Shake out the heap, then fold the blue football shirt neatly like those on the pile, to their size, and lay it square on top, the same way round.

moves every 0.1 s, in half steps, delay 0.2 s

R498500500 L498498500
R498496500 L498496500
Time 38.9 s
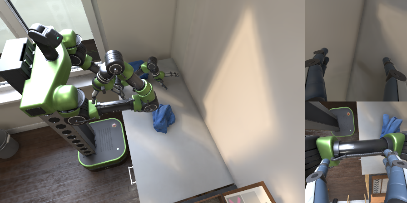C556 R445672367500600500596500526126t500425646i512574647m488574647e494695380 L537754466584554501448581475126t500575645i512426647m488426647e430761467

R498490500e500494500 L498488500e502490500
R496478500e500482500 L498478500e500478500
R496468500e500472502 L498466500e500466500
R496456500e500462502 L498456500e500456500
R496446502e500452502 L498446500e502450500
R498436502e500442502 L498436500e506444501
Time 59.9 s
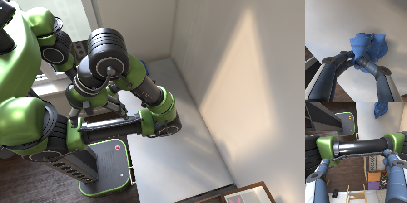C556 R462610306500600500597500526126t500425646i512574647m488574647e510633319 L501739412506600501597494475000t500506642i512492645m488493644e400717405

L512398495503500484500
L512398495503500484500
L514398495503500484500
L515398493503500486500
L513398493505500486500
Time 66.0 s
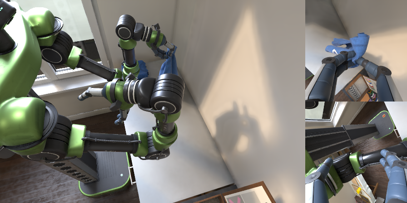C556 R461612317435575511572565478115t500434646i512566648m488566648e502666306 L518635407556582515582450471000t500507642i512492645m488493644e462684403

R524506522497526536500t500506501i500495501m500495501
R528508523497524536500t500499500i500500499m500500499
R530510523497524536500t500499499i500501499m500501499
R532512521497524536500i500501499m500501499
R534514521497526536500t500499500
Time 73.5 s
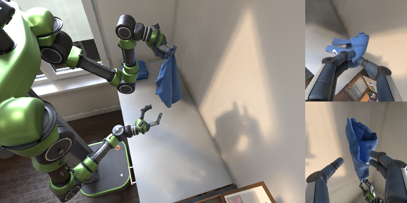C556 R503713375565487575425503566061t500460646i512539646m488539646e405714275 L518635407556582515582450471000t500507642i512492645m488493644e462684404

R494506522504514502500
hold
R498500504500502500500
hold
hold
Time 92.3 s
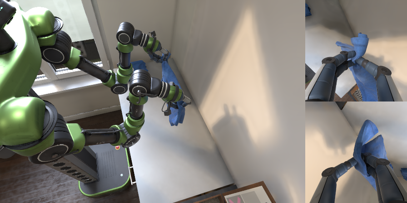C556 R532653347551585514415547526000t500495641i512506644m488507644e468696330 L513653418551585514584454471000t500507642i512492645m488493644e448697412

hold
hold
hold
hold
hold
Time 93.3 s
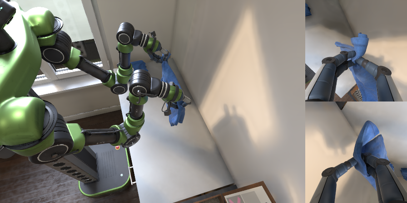C556 R532653347551585514415547526000t500495641i512506644m488507644e468696330 L513653418551585514584454471000t500507642i512492645m488493644e448697412

hold
hold
hold
hold
hold
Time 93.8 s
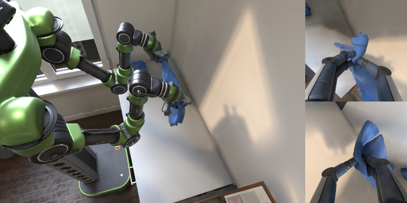C556 R532653347551585514415547526000t500495641i512506644m488507644e468696330 L513653418551585514584454471000t500507642i512492645m488493644e448697412

R495494508498498496500 L498516502492502499500
R494488518497494494500 L497534506484502501500
R492482527495490492500 L497548510478504500500
R489480531495490492500 L497550510474504498500
R489480531495490492500 L499552508474504498500
R489480531495490492500 L499554506474504498500
R491478531495490492500 L500554502474504498500
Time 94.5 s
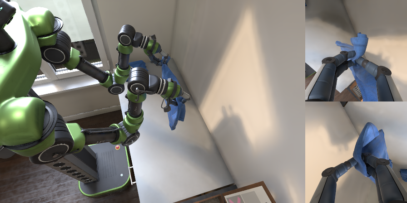C556 R531650351554583514416551520000t500495641i512506644m488507644e467695333 L513661419551586501583450476000t500507642i512492644m488493644e438703416

R491478533495490492500 L500556500474504498500
R491476535495490492500 L500556498476504498500
R489478539495490492500 L502556498476504500500
R489478539495490492500 L502556496476504500500
R486480541495490492500 L503556494474504500500
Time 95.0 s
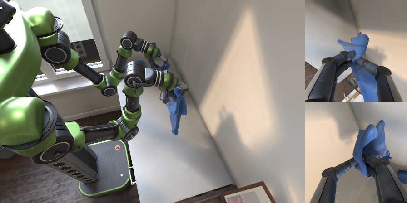C556 R530645359558580515419557511000t500495641i512506644m488507644e466693339 L513674420552584484582446483000t500507642i512492644m488493644e425710416

R486480541495490492500 L503554492474504498500
R486480543495490492500 L503552490474504498500
R488482543495490492500 L503552490476504498500
R488484545495490492500 L503550488476504498500
R486484545495490492500 L505550488476504498500
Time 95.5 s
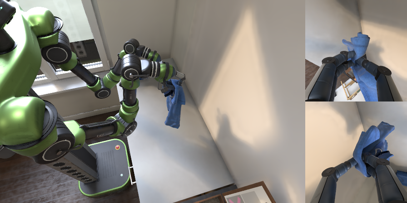C556 R528642368561577515421562504000t500495641i512506644m488507644e463692343 L515684418552579468582443490000t500507642i512492644m488493644e417713414

R486486545495490492500 L505548486474504498500
R486488547495490492500 L505546486474504500500
R486492547495490492500 L503544488476502500500
R486494545495490492500 L503542488476502500500
R486496545495490492500 L505540488476504498500
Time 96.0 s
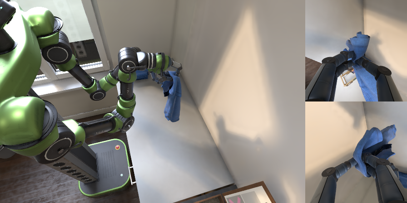C556 R525638379565574517426567494000t500495641i512506644m488507644e459691349 L516696415551571450581442500000t500507642i512492644m488493644e408715412

R488496543495490492500 L505538488474504498500i500512495
R488498541495490492500 L505534488476504498500t500488495i500511496m500509496
R492498527 L503522492484502499500t500492496i500508497m500507497
L500510496t500493497i500507498m500506498
L498502498t500497499i500504499m500502499
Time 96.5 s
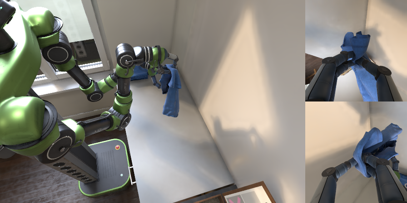C556 R523638389568571518431571486000t500495641i512506644m488507644e455691351 L517705413550560437581442508000t500507642i512492645m488493644e404716410

L496500500t500505502i500497501m500496501
L496500500500500500500t500512503i500490501m500489502
Lt500513503i500489501m500488502
L498498500t500509502m500492501
Lt500503500i500497500
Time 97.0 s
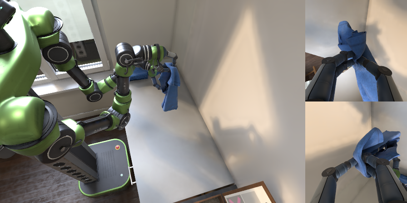C556 R523638391569570519431571485000t500495641i512506644m488507644e455691351 L517706413550558436581442509010t500514645i512487646m488487646e404716410

Li500499500
Lt500503500i500497500m500496500
hold
L498498498t500504500i500496500m500496500
L498498500t500505500i500495500m500495500
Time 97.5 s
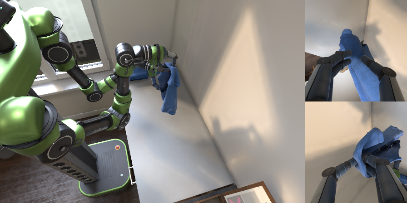C556 R523638391569570519431571485000t500495641i512506644m488507644e455691351 L517706414550558436581442510024t500521645i512480646m488480647e404716410

L496498502
L491494507t500505500i500495500m500495500
L487490513t500504500i500496500
L484486519t500505500i500495500m500495500
L482484521i500496500
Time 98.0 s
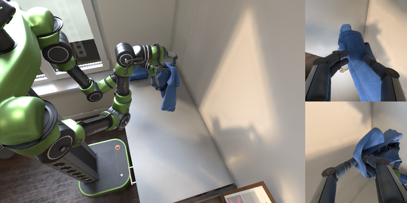C556 R523638391569570519431571485000t500495641i512506644m488507644e455691351 L517705414550558436581442509035t500527645i512475646m488474647e404716411

L482482521t500505500i500495500m500495500
L482484519i500496500
L482484521t500505500i500495500m500495500
L482484521
L482484521t500505500i500495500m500495500
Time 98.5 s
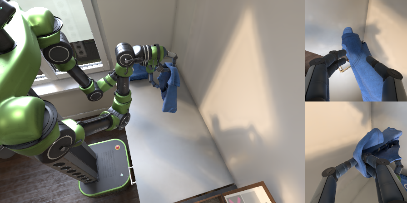C556 R523638391569570519431571485000t500495641i512506644m488507644e455691351 L513702420550558436581442510049t500534645i512468646m488468647e404716412

L482484519m500496500
L482484519t500505500i500495500m500495500
L482484519
L489488513
hold
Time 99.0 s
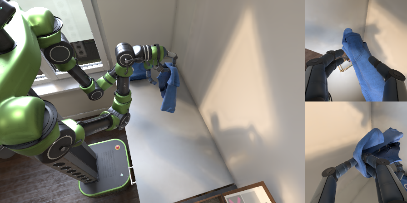C556 R523638391569570519431571485000t500495641i512506644m488507644e455691351 L509699425550558436581442510062t500540645i512461646m488461647e405716414

hold
hold
hold
hold
hold
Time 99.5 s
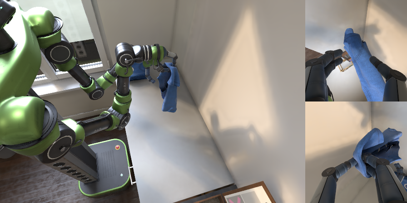C556 R523638391569570519431571485000t500495641i512506644m488507644e455691351 L509698426550558436581442509064t500542645i512460646m488460647e405715414

hold
hold
R499498494 L498498496
hold
hold
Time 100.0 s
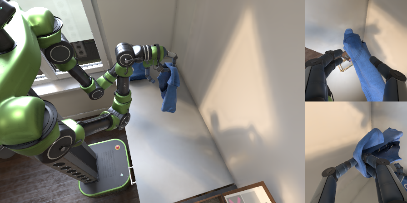C556 R523638391569570519431571485000t500495641i512506644m488507644e455691351 L509698426550558436581442509064t500542645i512460646m488460647e405715414

L498498496
hold
hold
hold
hold
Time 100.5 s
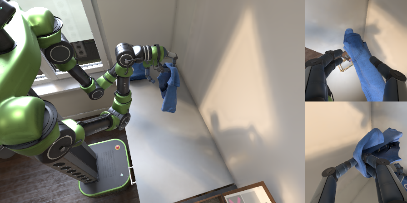C556 R523638390569570519431571485000t500495641i512506644m488507644e455691351 L509698426550558436581442509064t500542645i512460646m488460647e405716414

hold
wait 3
R499498494500514500500 L501500494494500499500
R501498492500528500500 L503502492488500499500
R501498490500536500500 L503504490482498498500
R503498490500540500500 L503504490482498498500
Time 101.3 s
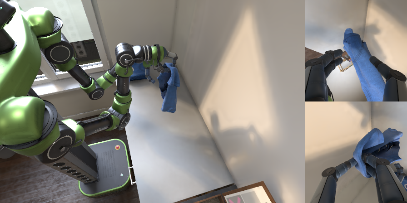C556 R523638390569570516431571488000t500496641i512506644m488507644e454691352 L509698426550557435581442511064t500542645i512460646m488460647e405716414

R503498490500540500500 L505504488482498498500
R503498490500540500500 L505504486482498498500t500499500i500501500m500501500
R503498490500540498500 L505504486482498498500
R503498488500542498500 L505504486482498498500
R503498488500542500500 L505504488482500498500
